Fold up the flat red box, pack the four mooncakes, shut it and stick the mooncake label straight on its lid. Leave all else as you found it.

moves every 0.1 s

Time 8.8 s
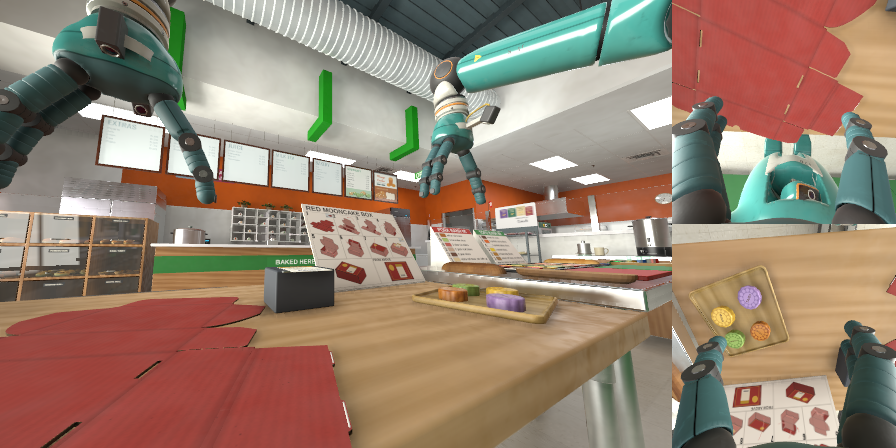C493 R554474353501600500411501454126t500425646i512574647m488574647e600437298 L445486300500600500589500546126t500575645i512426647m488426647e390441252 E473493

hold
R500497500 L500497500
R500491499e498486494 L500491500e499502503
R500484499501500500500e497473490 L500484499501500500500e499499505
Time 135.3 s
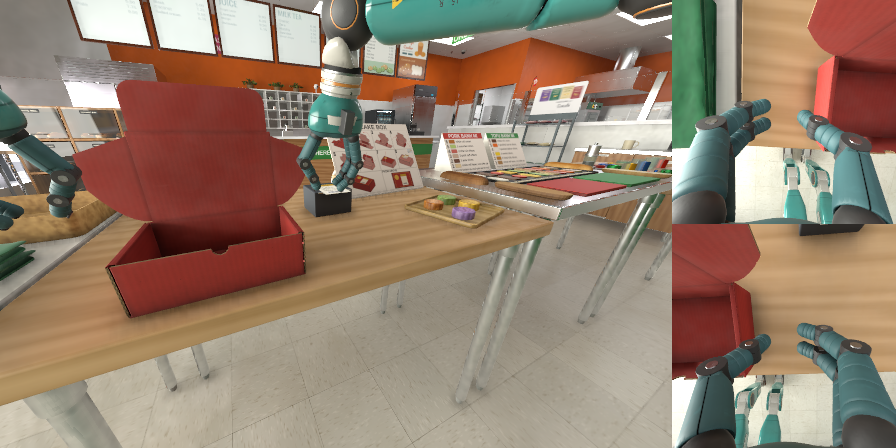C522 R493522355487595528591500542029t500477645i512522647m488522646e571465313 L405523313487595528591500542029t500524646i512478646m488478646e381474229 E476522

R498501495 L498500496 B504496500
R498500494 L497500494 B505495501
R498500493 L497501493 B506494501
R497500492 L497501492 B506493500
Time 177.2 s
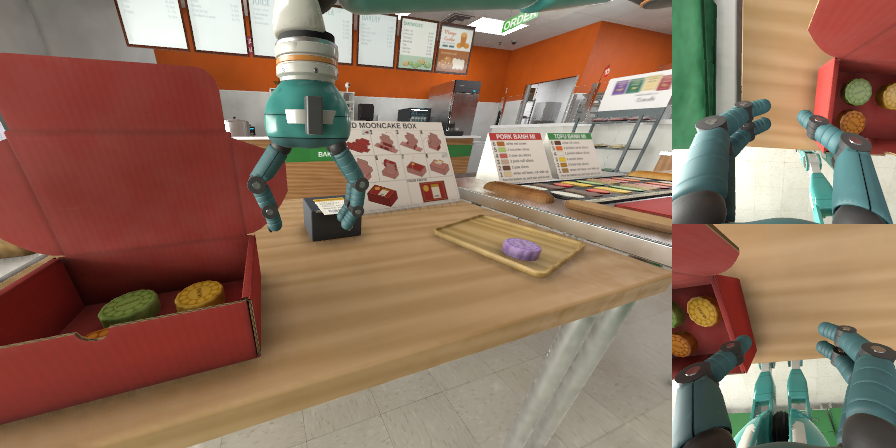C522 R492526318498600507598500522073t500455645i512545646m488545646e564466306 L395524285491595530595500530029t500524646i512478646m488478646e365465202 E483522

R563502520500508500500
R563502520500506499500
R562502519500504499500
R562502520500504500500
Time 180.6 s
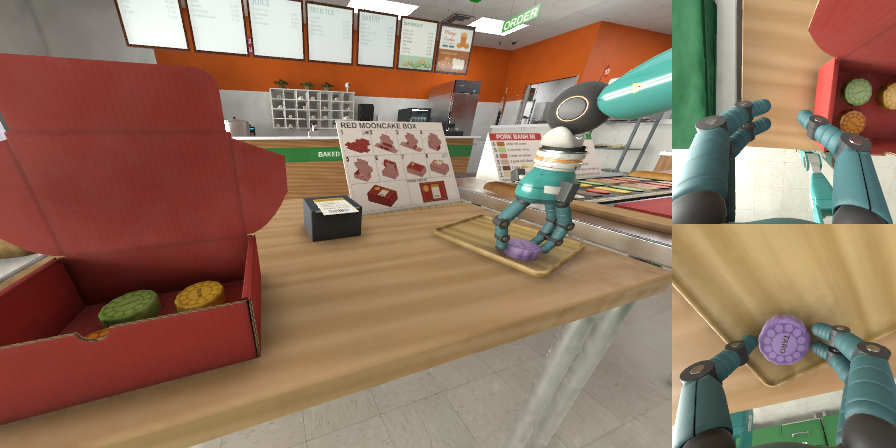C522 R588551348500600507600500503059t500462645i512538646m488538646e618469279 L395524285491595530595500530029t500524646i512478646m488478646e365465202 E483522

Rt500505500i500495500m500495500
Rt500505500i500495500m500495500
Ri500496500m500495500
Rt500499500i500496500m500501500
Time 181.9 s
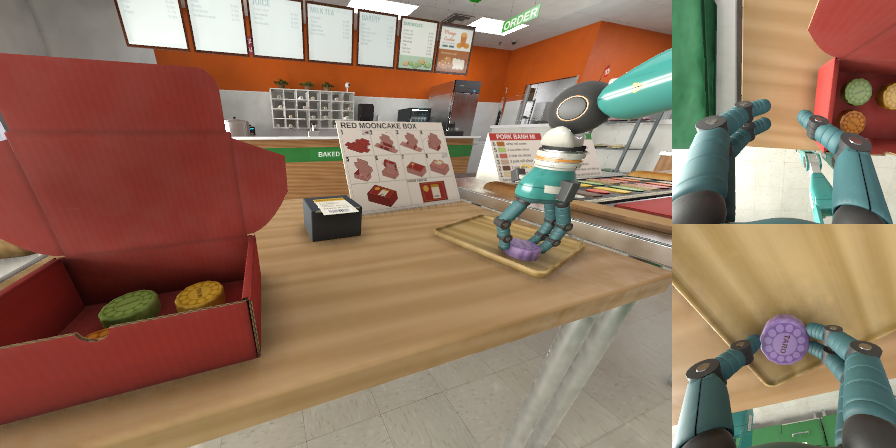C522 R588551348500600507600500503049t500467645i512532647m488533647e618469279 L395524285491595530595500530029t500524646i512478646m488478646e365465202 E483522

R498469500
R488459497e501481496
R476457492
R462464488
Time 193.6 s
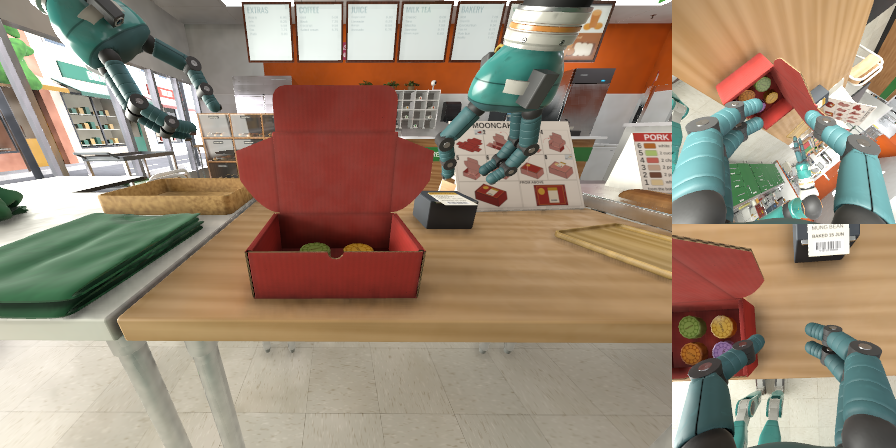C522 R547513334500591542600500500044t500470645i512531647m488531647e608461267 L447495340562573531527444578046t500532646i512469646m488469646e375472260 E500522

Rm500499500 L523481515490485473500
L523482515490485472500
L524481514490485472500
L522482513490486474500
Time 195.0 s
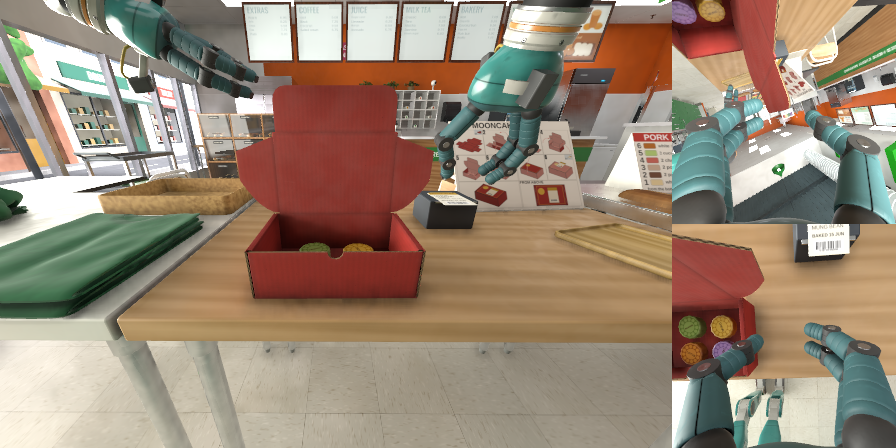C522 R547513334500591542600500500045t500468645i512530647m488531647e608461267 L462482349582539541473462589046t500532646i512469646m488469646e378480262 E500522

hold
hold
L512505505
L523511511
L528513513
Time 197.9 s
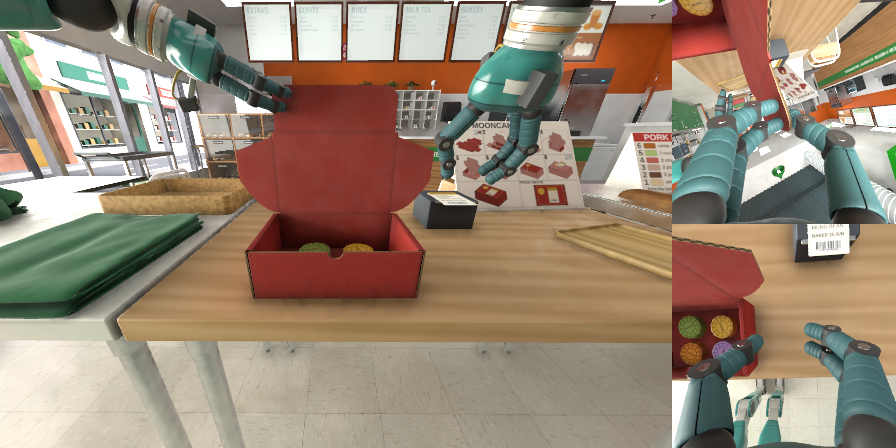C522 R547513334500591542600500500045t500468645i512530647m488531647e608461267 L473488354582539541473462589004t500511646i512486646m488493647e385483269 E500522

Lt500491496i500506498m500503498
Lt500488495i500508498m500504497
Lt500490496m500506497
hold
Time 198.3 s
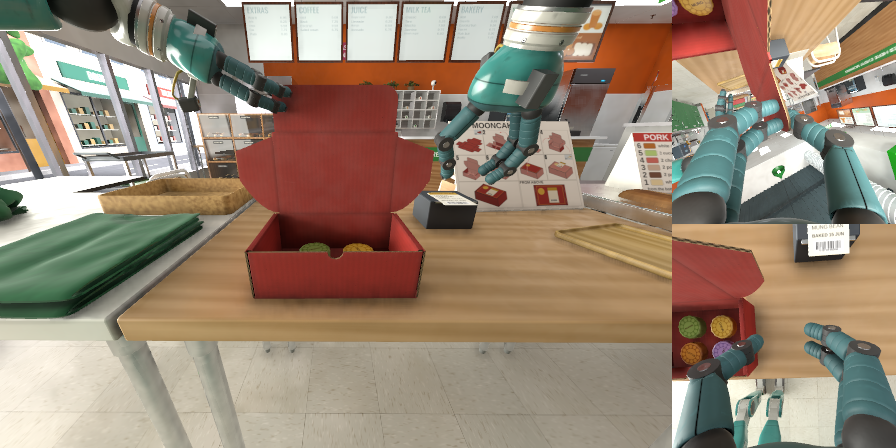C522 R547513334500591542600500500045t500468645i512530647m488531647e608461267 L473488354582539541473462589001t500508646i512487647m488492646e385483269 E500522

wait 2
L500500500501499500500
hold
L499500501
L499500501500500500500
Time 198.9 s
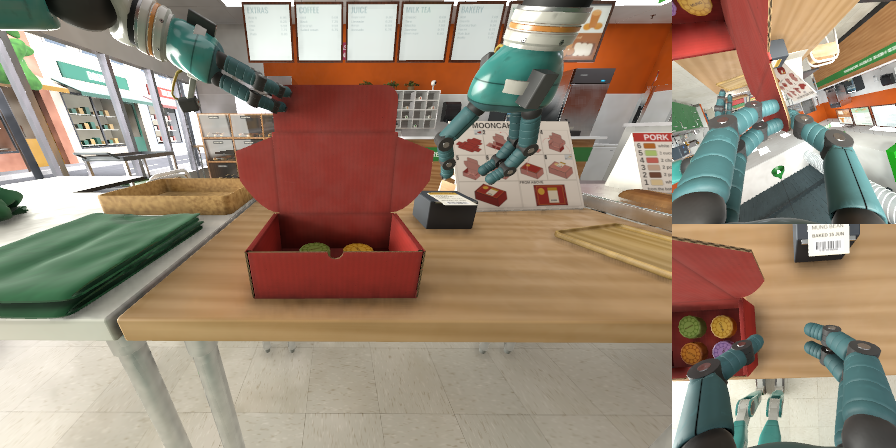C522 R547513334500591542600500500045t500468645i512530647m488531647e608461267 L473488354582538542473462588001t500508646i512487647m488492646e385483269 E500522

hold
hold
L500504490512504502500
L500510479524507504500
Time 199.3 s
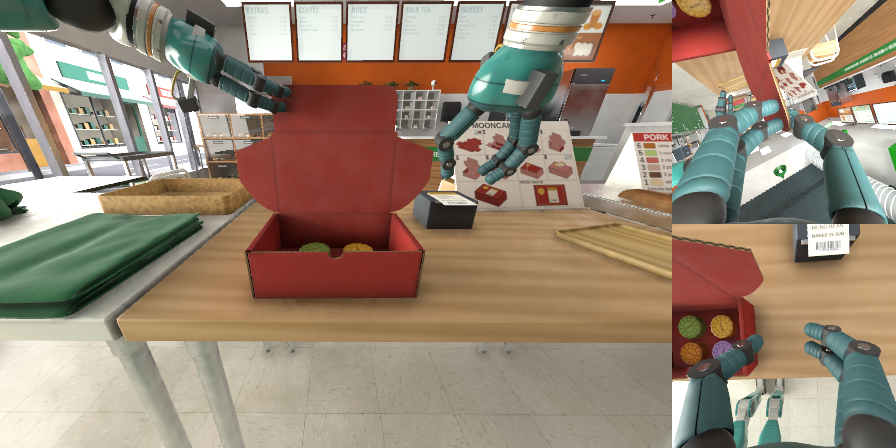C522 R547513334500591542600500500045t500468645i512530647m488531647e608461267 L473488353583537543475456586001t500508646i512487647m488493646e384484268 E500522

L499515477529509506500
L499519481529509507500i500508497m500503499
L499522487528509509500m500501500
L500524492528508510500m500498501
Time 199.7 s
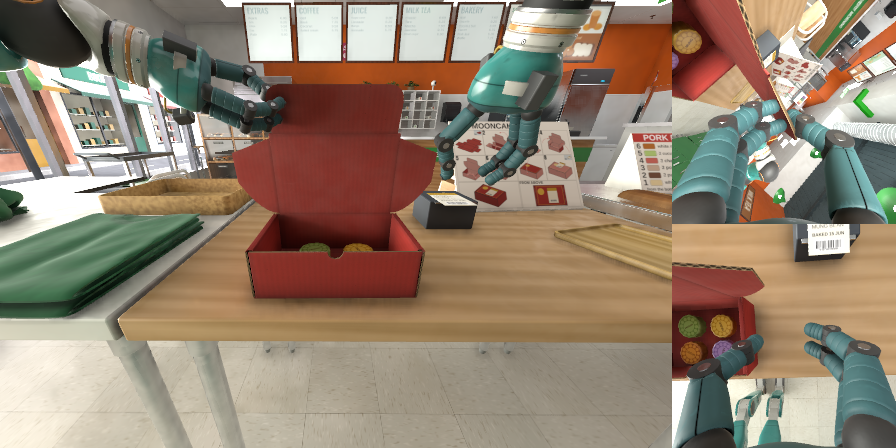C522 R547514334500591542600500500045t500468645i512530647m488531647e608461267 L473493345586526545491422562001t500510647i512488646m488496645e379495260 E500522

L500525497528507512500i500507497m500501499
L500527501528505513500
L500526505528504512500
L499530507528502512500i500503499m500501500
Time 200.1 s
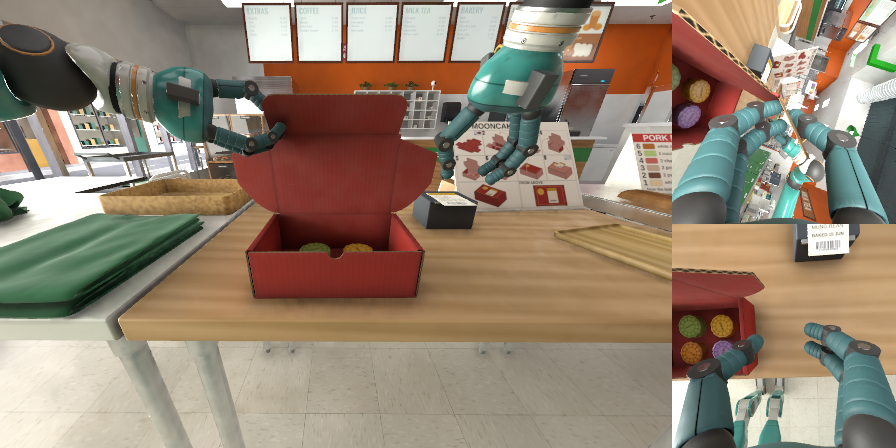C522 R547513334500591542600500500045t500468645i512530647m488531647e608461267 L473500344586520547509403524002t500514648i512492644m488497644e381505257 E500522

L499531511528500509500
L499531512527500506500i500500501
L500524509517500504500t500482493
L500515504
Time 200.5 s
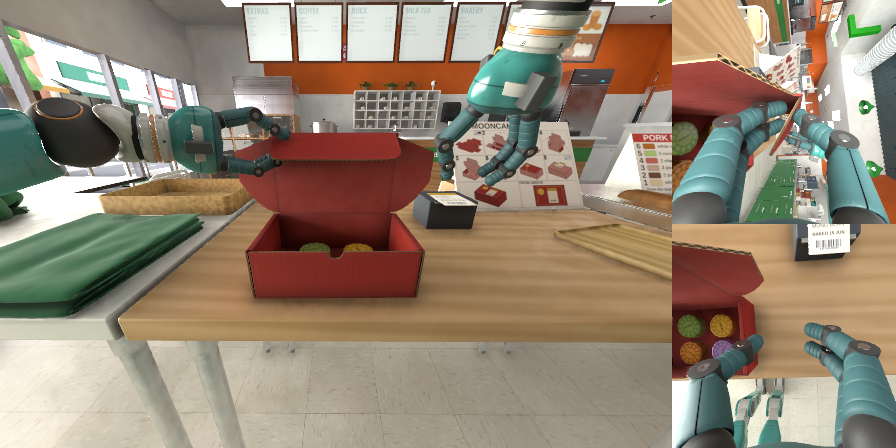C522 R547514334500591542600500500045t500468645i512530647m488531647e608461267 L473507348585507553516402487006t500518649i512495643m488495645e388519254 E500522

hold
hold
L500508498493499501500t500485495
L499505496487497500500t500495498i500499500m500501499
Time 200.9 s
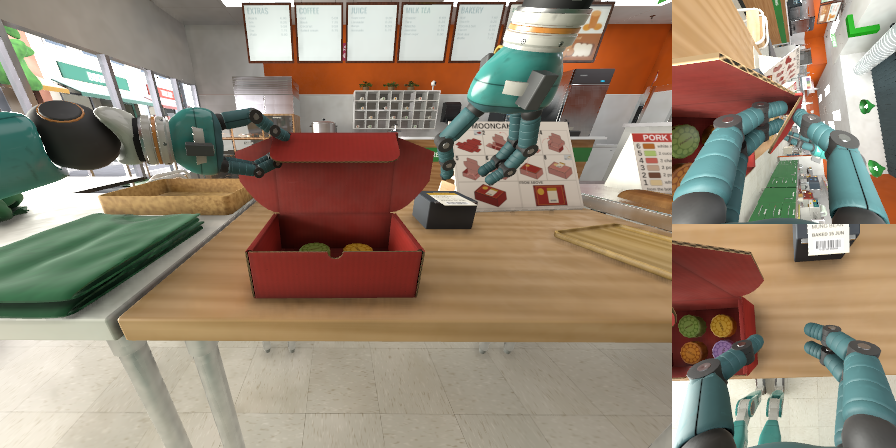C522 R547513334500591542600500500045t500468645i512530647m488531647e608461267 L473507348584508553517402489006t500518649i512495644m488494646e387518254 E500522

L498502495486496500500t500501500m500499500
L497500495486497500500t500502500i500499500m500498500
L497497495486497499500t500501499i500497500m500496500
L497494494486496499500t500500498i500495500m500495500
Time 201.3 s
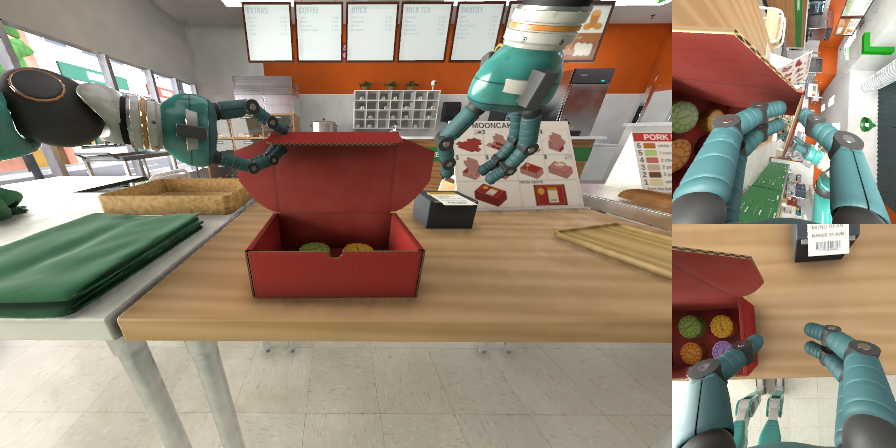C522 R547513334500591542600500500045t500468645i512530647m488531647e608461267 L472506345582518555515402509014t500525650i512494644m488493645e380508254 E500522

L493488489484496500500t500504497i500485502m500486501
L488481484482496501500t500509495i500479502m500480501
L485477482481495501500t500508496i500483502
L484476481481495501500t500503498i500489501e484460493
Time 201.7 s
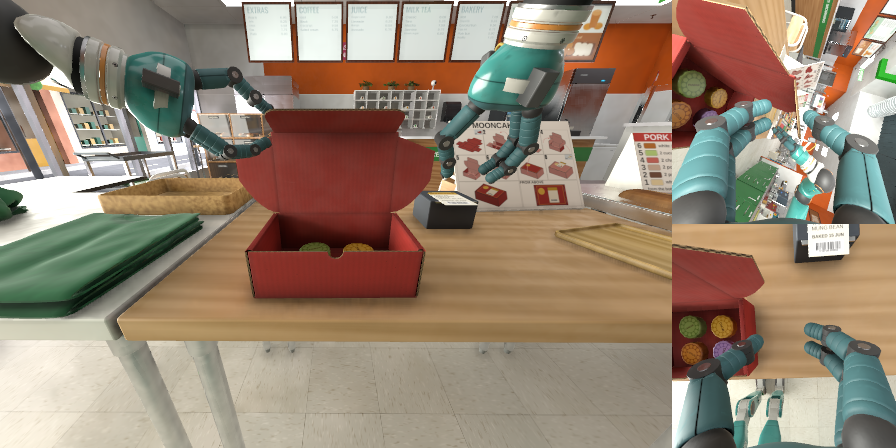C522 R547513334500591542600500500045t500468645i512530647m488531647e608461267 L467499339578532554514407535038t500532645i512476646m488476646e372492253 E500522

L479480483480494500500t500499501i500495501
L473487488479492500500t500498501m500498500
L464496493478488500500
L459502498478487502500
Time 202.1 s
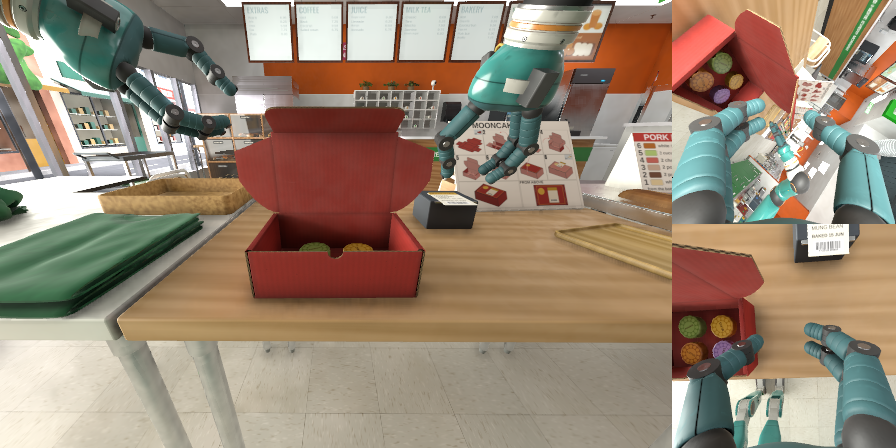C522 R547513334500591542600500500045t500468645i512530647m488531647e608461267 L455493334570549552508423563042t500531645i512471647m488471646e366479248 E500522

L466505501485495509500
R500500501501498500500 L478505503494505516500
R501498506503492502500 L489505505501514523500
R502495511506485504500 L495504505505520528500
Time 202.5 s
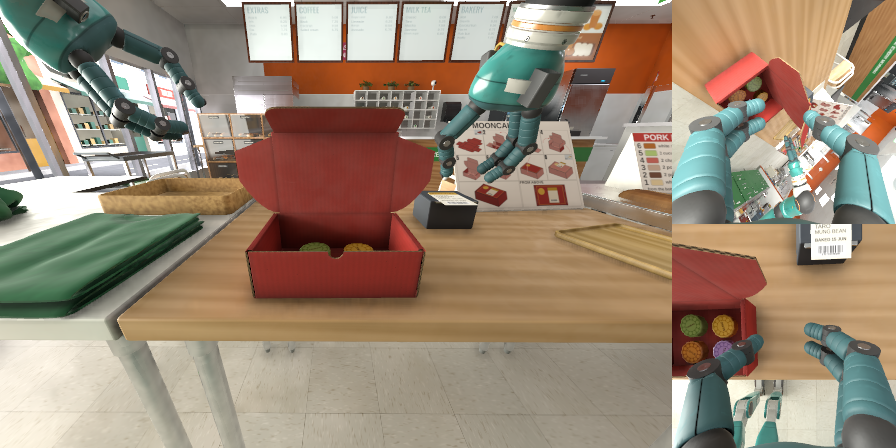C522 R547512335497590544600501505045t500468645i512530647m488531647e610461266 L444496335559569543526434571042t500531645i512471647m488471646e368473250 E500522

R503494513507481505500 L499502505506523529500
R503493513507480505500 L499503505506523529500
R503493513507481505500 L499504505507523529500
R502493514508481505500 L499504505507523529500
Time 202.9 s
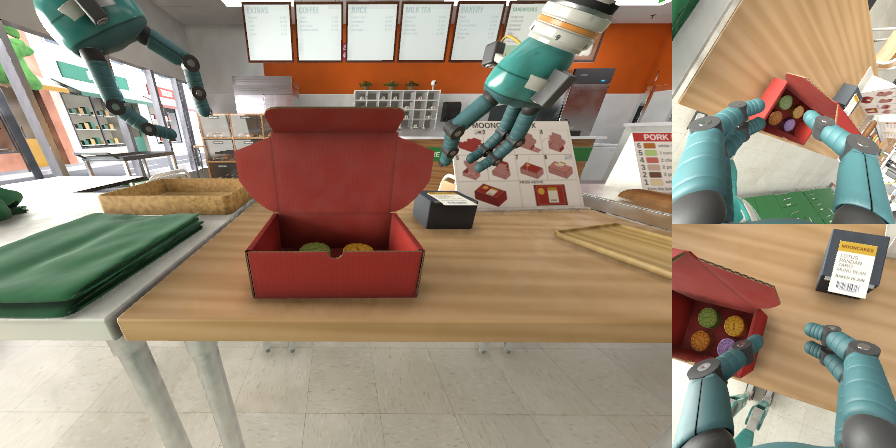C522 R547509341477584549594506534045t500468645i512530647m488531647e615463261 L442497336537586534573450547042t500531645i512471647m488471646e376469261 E500522

R503494514508481505500 L499503504507523529500
R503494514508480505500e505505495 L499503504507523529500
R503493514508480505500 L499504504507523529500
R502494514507481504500 L499504505508523526500
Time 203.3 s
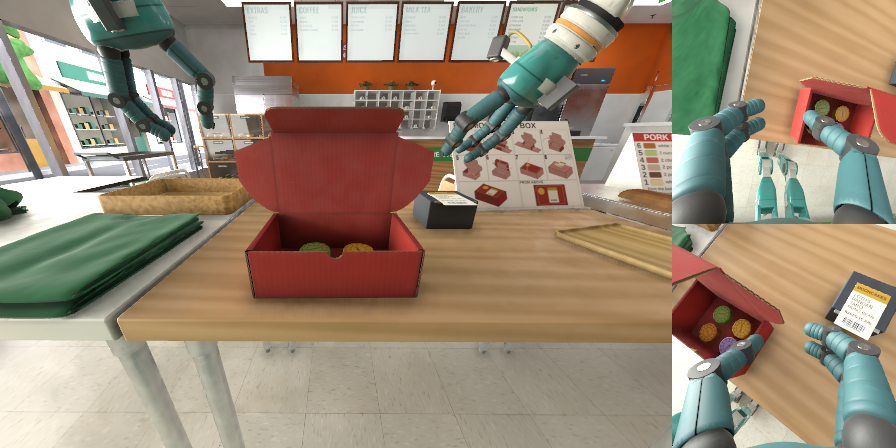C522 R548506347457576548580507560045t500468645i512530647m488531647e617466258 L441499338510593535598485513042t500531645i512471647m488471646e384464268 E500522

R502494514507481504500 L500505509511527513500
R502494514508481504500 L501506513513531499500
R501494514508480505500 L500506516514533492500
R501494513507481504500 L500506517514534491500
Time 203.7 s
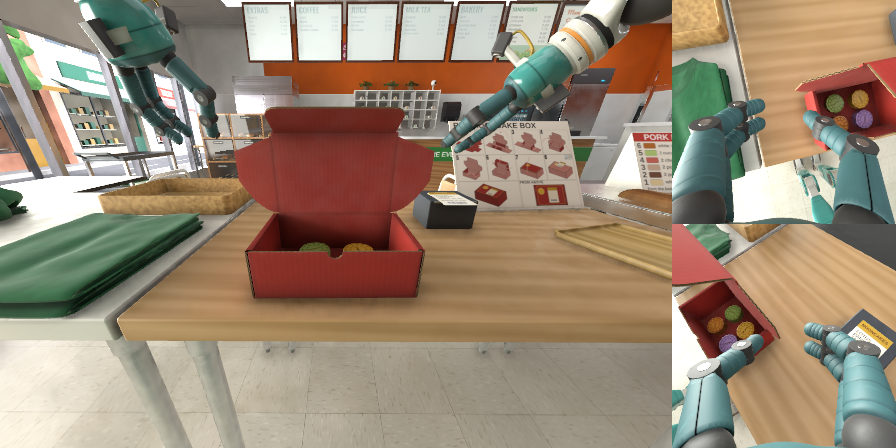C522 R548503353439568540558504581045t500468645i512530647m488531647e615472262 L442501344521586546594494467042t500531645i512471647m488471646e379468264 E500522

R501497508505489502500 L501506518514534491500
R501499503502496501500 L502506518515534491500
L502506518515534490500
L501506517514532491500
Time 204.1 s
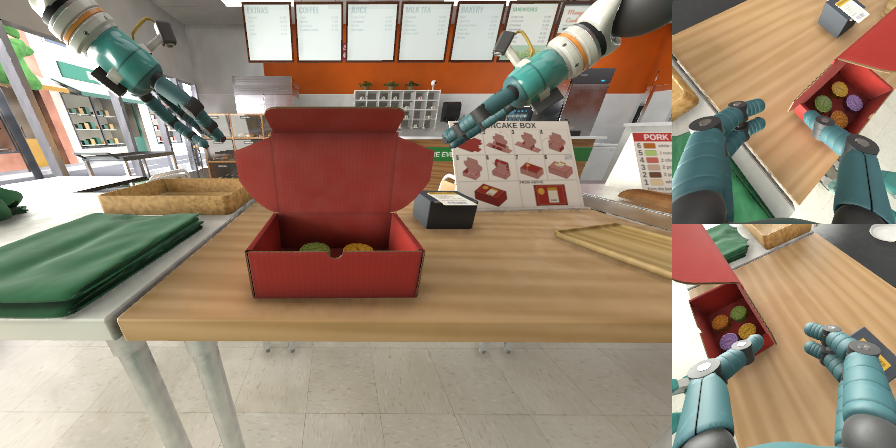C522 R548502355433565536549502587045t500468645i512530647m488531647e613475264 L443503351556571543565494424042t500531645i512471647m488471646e377478262 E500522

L501504510509520495500
L501501503504508498500
hold
hold
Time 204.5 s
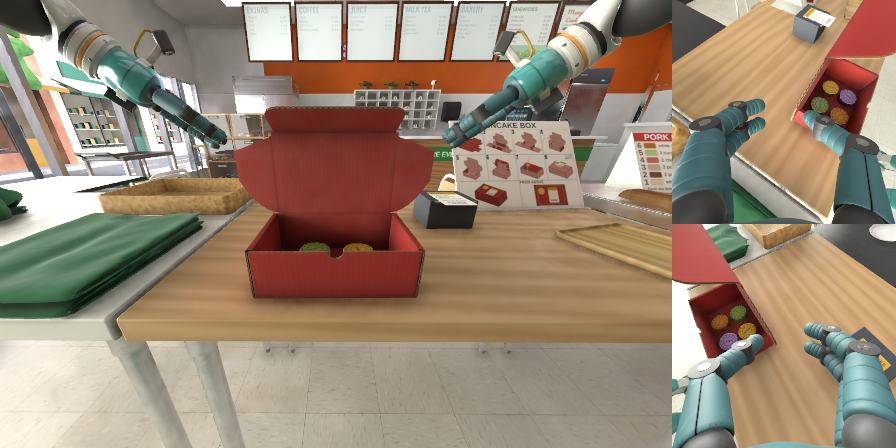C522 R548502355433565536549502587045t500468645i512530647m488531647e613475264 L444504354567565537550498414042t500531645i512471647m488471646e380482264 E500522

hold
L500501501
R500501501
R500501501
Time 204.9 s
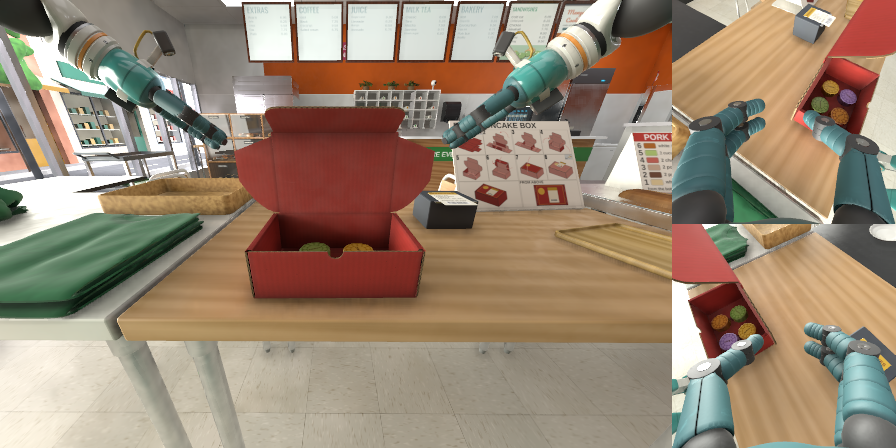C522 R548502355433565536549502587045t500468645i512530647m488531647e613475264 L444504354567565537550498414042t500531645i512471647m488471646e380482264 E500522

hold
hold
R490509498502500500500 L511509498501500501500
R481517495503500500500 L521518497503500501500
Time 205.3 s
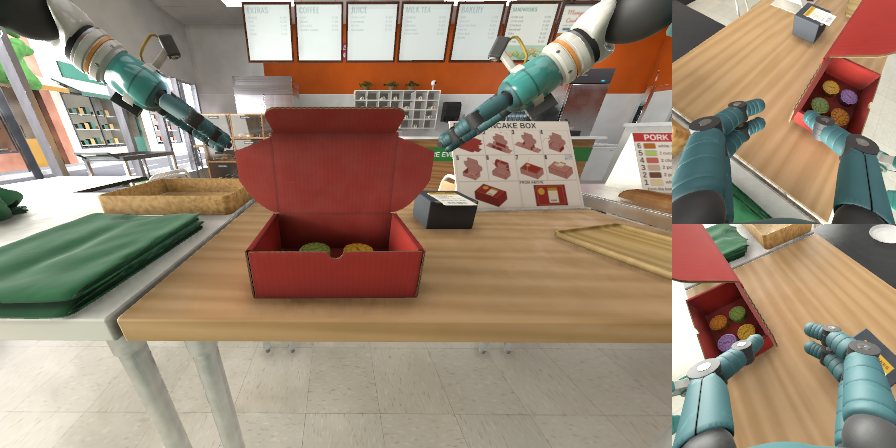C522 R545505354433564537549501587045t500468645i512530647m488531647e613476264 L447506353566565538550499414042t500531645i512471647m488471646e380483264 E500522

R478522494503500500500 L525522496503500500500
R479518495503500500500 L523519496503499500500
R487511496502500500500 L514512497
R495503498 L505504499501500500500
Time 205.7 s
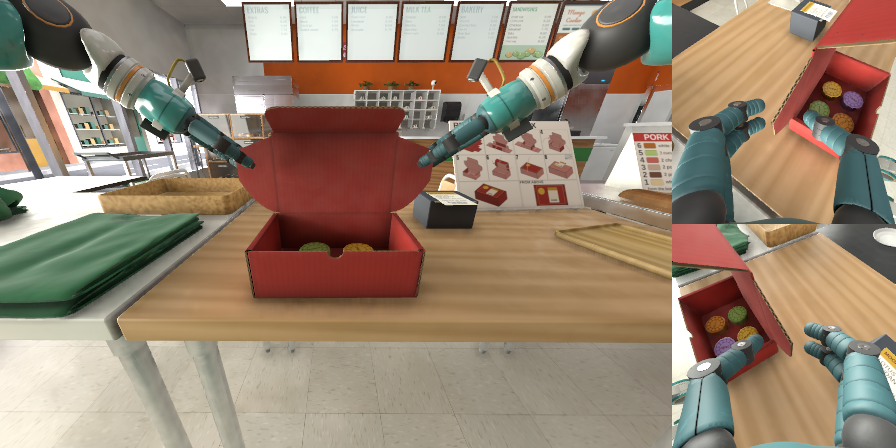C522 R539511353433563540549497587045t500468645i512530647m488531647e613479263 L455513352566564541551502414042t500531645i512471647m488471646e381487264 E500522

R500501500
hold
Rt500504500i500496500m500496500 Lt500496500i500504500m500504500
Rt500505500i500495500m500495500 Lt500495500i500505500
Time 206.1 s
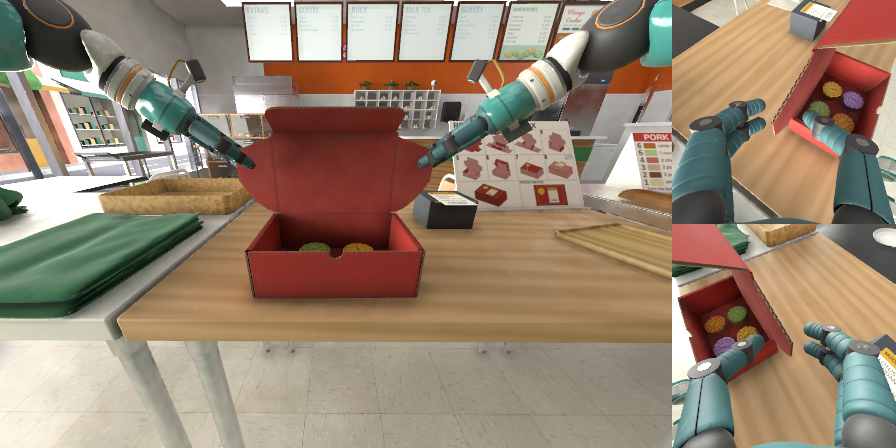C522 R539512353433563540549497587042t500470645i512529647m488529647e613479263 L455513352566563541551502414039t500529645i512473647m488473646e381488264 E500522

Ri500495500m500495500 Lt500495500i500505500m500504500
Rt500505500i500495500m500495500 Lt500495500i500505500m500504500
Rt500504500i500495500m500495500 Lt500495500i500505500m500504500
Rt500504500i500495500m500495500 Lt500495500i500505500m500504500
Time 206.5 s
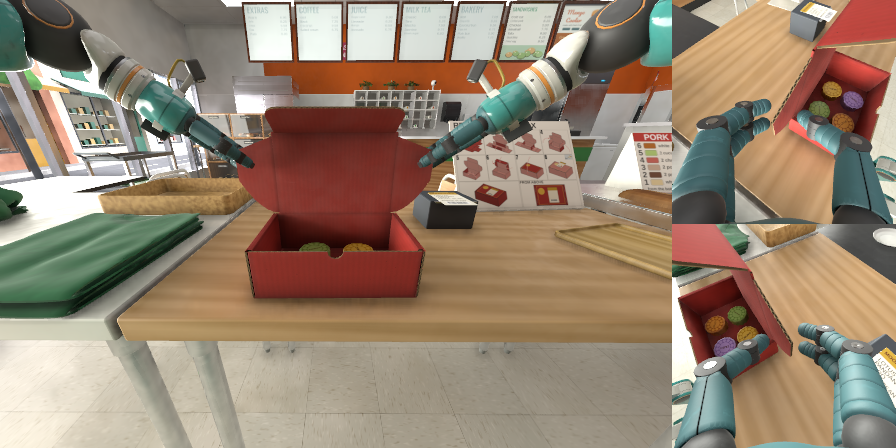C522 R539512353433563540549497587030t500476645i512523647m488523646e613479263 L455513352566563541551502414027t500523645i512479647m488477646e381488264 E500522

Rt500504500i500495500m500495500 Lt500495500i500505500m500504500
Rt500504500i500495500m500495500 Lt500495500i500505500m500504500
Rt500504500i500495500m500495500 Lt500495500i500505500m500504500
Rt500504500i500495500m500495500 Lt500495500i500505500m500504500
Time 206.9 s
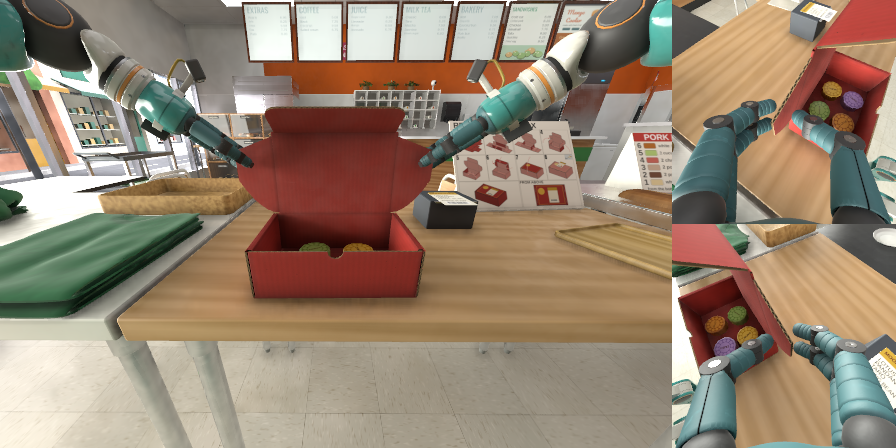C522 R539511353433563540549497587020t500480645i512517647m488518647e613479263 L455513352566563541551502414017t500517645i512484647m488482646e381488264 E500522

Rt500504500i500495500m500495500 Lt500495500i500505500m500504500
Rt500504500i500495500m500495500 Lt500495500i500505500m500504500
Rt500504500i500495500m500495500 Lt500495500i500505500m500504500
Rt500504500i500495500m500495500 Lt500495500i500505500m500505500
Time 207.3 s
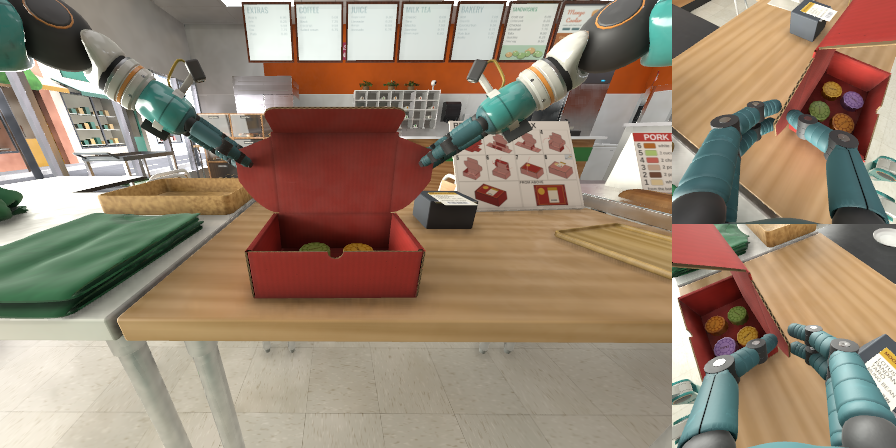C522 R539511353433563540549497587010t500485645i512511647m488513647e613479263 L455513352566563541551502414006t500511645i512490647m488485647e381488264 E500522

Rt500504500i500495500m500495500 Lt500495500i500505500m500505500
Rt500504500i500495500m500499500 Lt500501500i500505500m500499500
Rt500504501i500495500 Lt500496497i500503498m500504498
Rt500501499i500499499m500497498 Lt500491496i500505497m500508497
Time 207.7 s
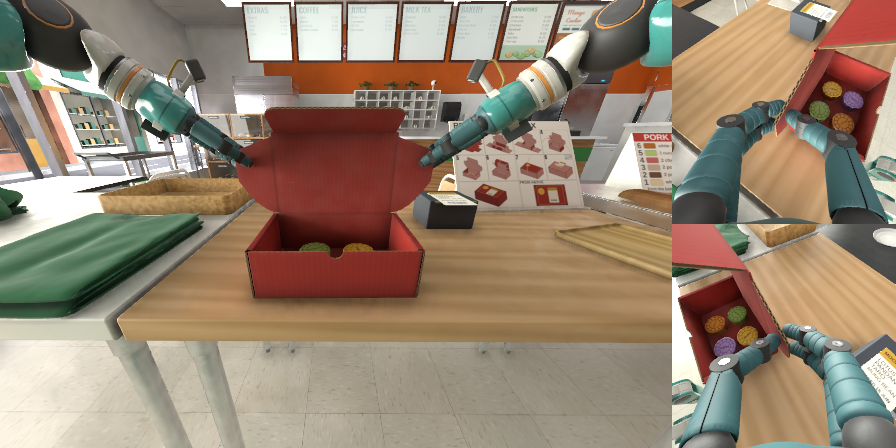C522 R539511353433563540549497587004t500488646i512506647m488512647e613479263 L455513352566563540551502414002t500509645i512494646m488486647e381488264 E500522

Rt500505497i500496498m500492497 Lt500487494i500507496m500511496
Rt500509495i500494496m500488495
Rt500511495i500493497m500488496 Li500507497
Ri500494497
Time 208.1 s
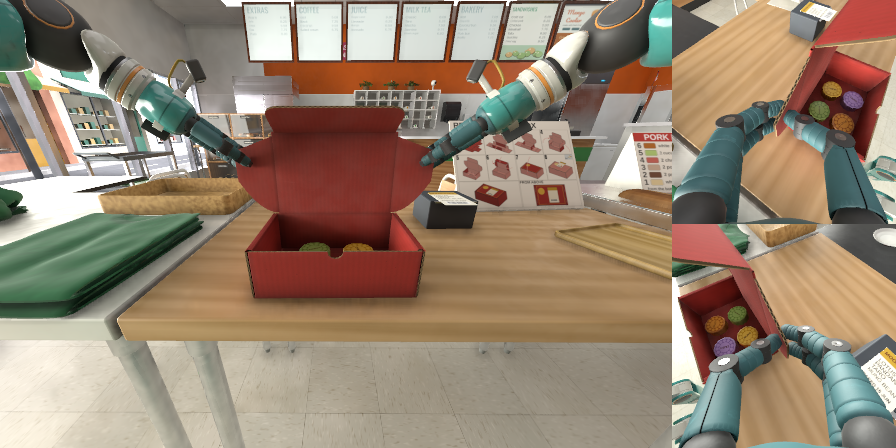C522 R539512353433563540549497587000t500490644i512504645m488509647e613479263 L455513352566563540551502414000t500508645i512494646m488488646e381488264 E500522

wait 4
R500499499
hold
hold
R501499500
hold
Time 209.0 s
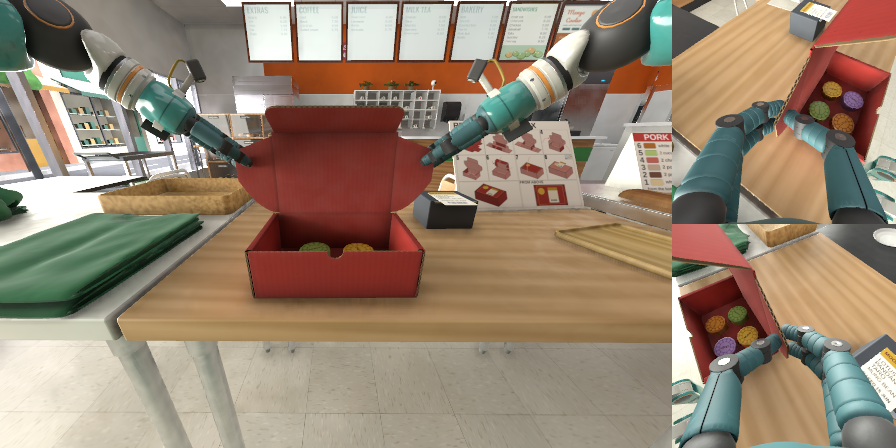C522 R539511353433563540549497587000t500490644i512504645m488509647e613479263 L455513352566563540551502414000t500508645i512494646m488488646e381488264 E500522

R500499499500502499500 L500500499500498501500
R495500492498510498500e506483495 L505500493499490502500
R490500484497518497500e509470492 L510500485498482504500
R486500479497521496500e506471494 L513501480497479504500
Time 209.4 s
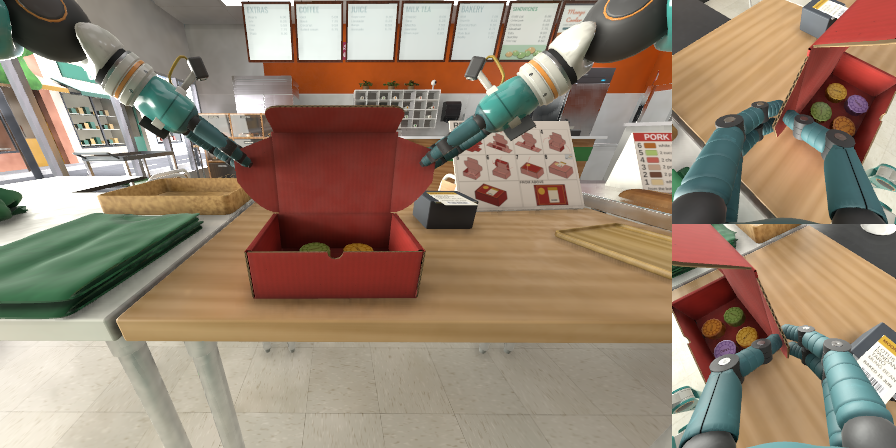C522 R538512350442566547561497579000t500491644i512504645m488509647e615473261 L456513349557566548562503422000t500506644i512494646m488487646e378484262 E500522

R483501478496520496500e500485499 L515502480496479503500t500491496i500509496m500511496e501498501
R482501481495521497500i500491496m500489495e495500506 L517501483495478503500e509504508
R481501486493523499500e488506513 L520501486493477501500t500493497i500512495m500510496
R480500489491524502500 L522500489491476498500
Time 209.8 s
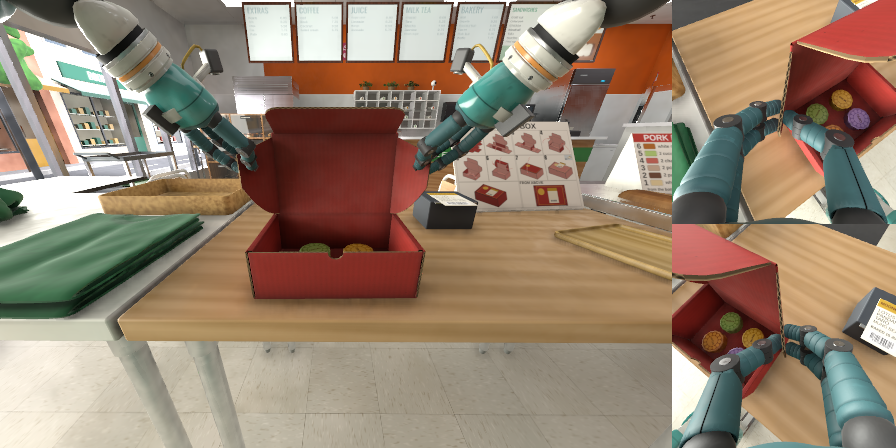C522 R532512343462572559583499555000t500491644i512506646m488507646e614470263 L462513342537572559584501446000t500506644i512492646m488490646e381484265 E500522

R478500491489523504500i500489496m500493497 L523500491490477496500m500507497
R478502491490521506500 L523502491490479494500
R480506489493517508500 L520506489493483491500t500491495i500511495m500504498
R485512484498511509500i500490496m500496498 L516512484499489490500
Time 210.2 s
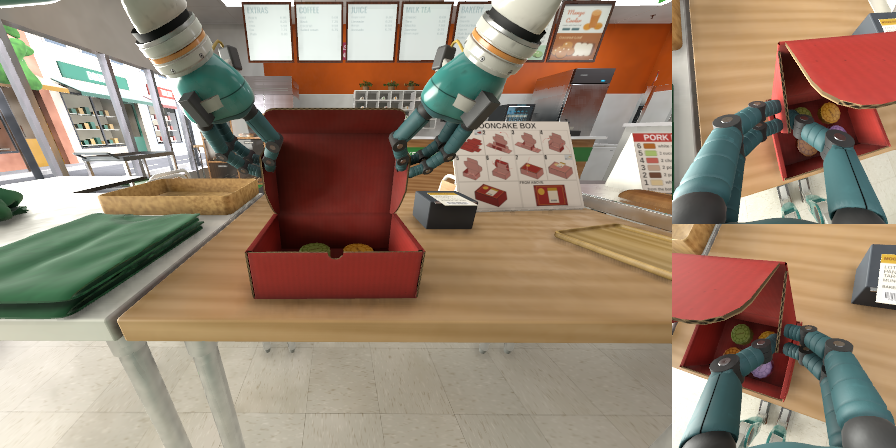C522 R524512339474576560596512526000t500489645i512506646m488505645e606471270 L469514339525576560596488475000t500508645i512491646m488493645e389485272 E500522

R492520479506504508500 L509520479507496492500t500489495i500511496m500501500
R499525476513499506500t500511495m500498500 L502526477513501494500
R505528477515497504500 L496529478515503497500
R506525482513497502500i500488495 L494526484513502499500
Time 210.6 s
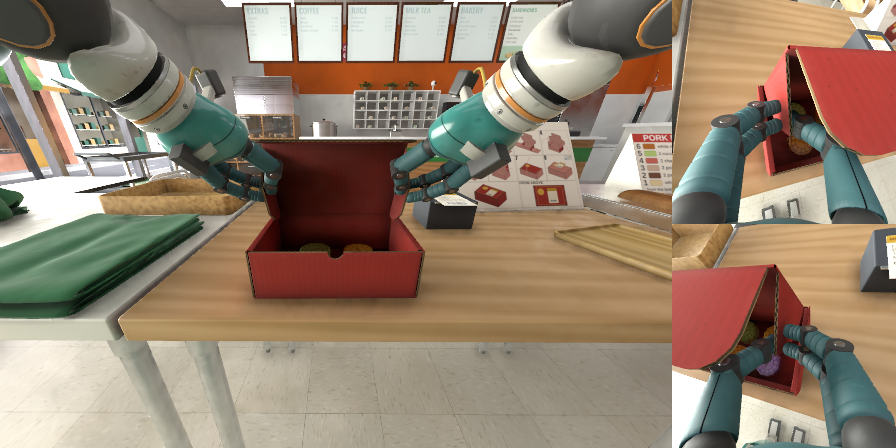C522 R524521330469563572595517526000t500489645i512506645m488506646e613482263 L470522330530563572595483476000t500508645i512491646m488492645e383496263 E500522

R503514491 L497515492507501500500i500514495m500503499
Ri500490496m500495497
hold
R499501500500500500500 L501503500499501500500
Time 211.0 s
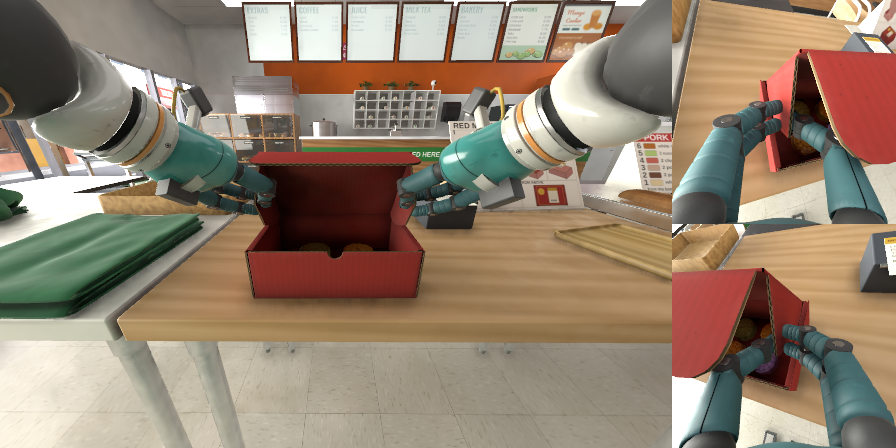C522 R525524328468558575595516528000t500489645i512505645m488506646e615485260 L469525327530557576595484474000t500507645i512492646m488491646e381500260 E500522

hold
hold
hold
R499502499t500507497i500494498m500497499
R499502498t500501500i500499500m500499500
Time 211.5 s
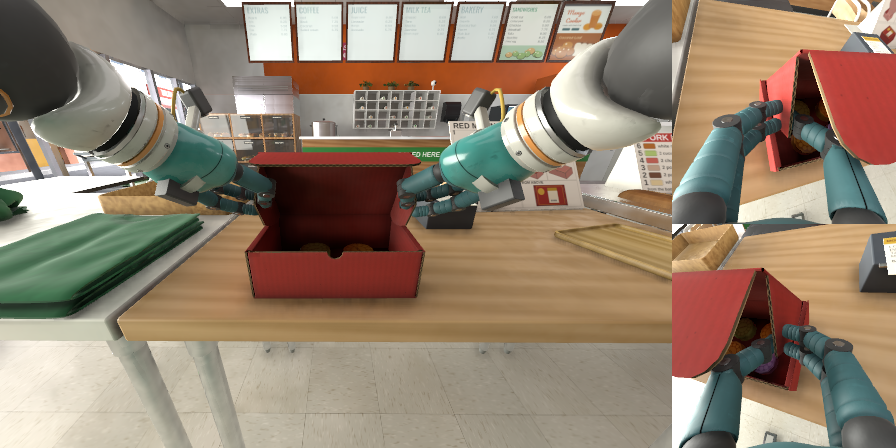C522 R525524328469558576595516527000t500489645i512506645m488507646e615486260 L469525327530558576595484474000t500508645i512492646m488491646e380500259 E500522

R499502497t500499500i500501500m500501500
R499503496t500498500i500502500m500503500
R501508489t500496500i500503500m500504500
R505511481t500494500i500507500m500508500e508503490 Li500511496m500504498
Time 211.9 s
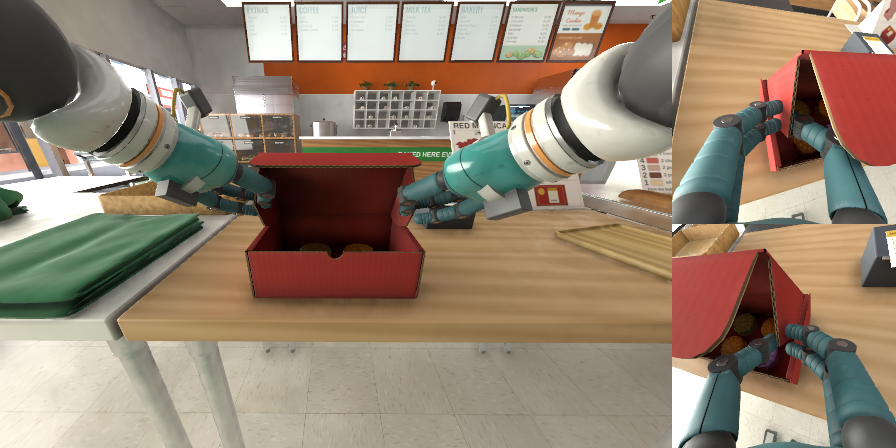C522 R525526324468558575595516528007t500486645i512510646m488510646e615487259 L469525327531558576595484474000t500508645i512492646m488491646e381500259 E500522

R519509477t500486500i500518500m500516500e518495479
R532503478t500479500i500525500m500523500e527485469
R539495484497503500500t500480500i500524501m500523501
R537486492494508499500i500515501
